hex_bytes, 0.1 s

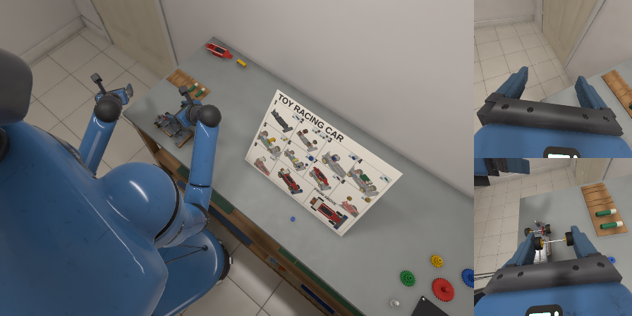R -238 921 631, -60 61 51, 65 0 76, 69. L -472 902 711, -23 57 79, 96 0 29, 94. Base. Camera 1002, -2 90 43, 100 2 0

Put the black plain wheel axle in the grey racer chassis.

7877747E37E77E77F15F0800800800800800800000800800800
